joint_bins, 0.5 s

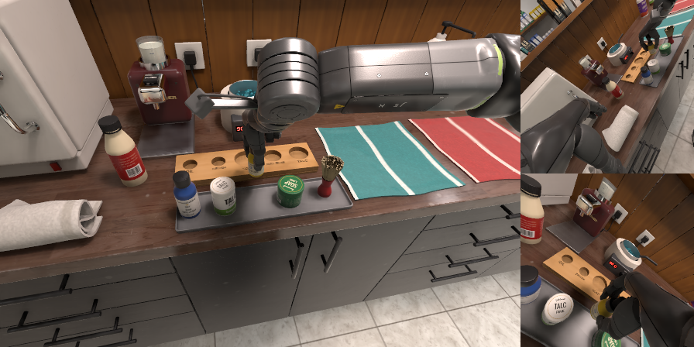R joints -61 145 81 114 -108 79 -98, 485 -86 1019, 0 0 -100, 100 1 0, 24, tips 15 25 124, 25 64 126, 6 65 125, -10 43 56, -22 42 50. L joints 126 82 -75 115 109 -92 12, 353 337 1153, 0 0 -100, -88 47 0, 96, tips 15 12 123, 21 -106 124, 4 -106 125, -13 -107 122, -28 -104 102. Torso joints 241. Base. Head -11 39. Camera 120 -15 1333, 70 -16 -69, -20 -98 2

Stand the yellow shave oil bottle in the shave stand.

172 87 110 137 163 120 90 25 129 129 127 128 128 128 128 128 128 128 128 128 128 128 128 128 128 128 128 128 128 128 255 128 128 128 128 128 128 128 128 128 128 128 128 128 128 128 128 128 128 128 128 128
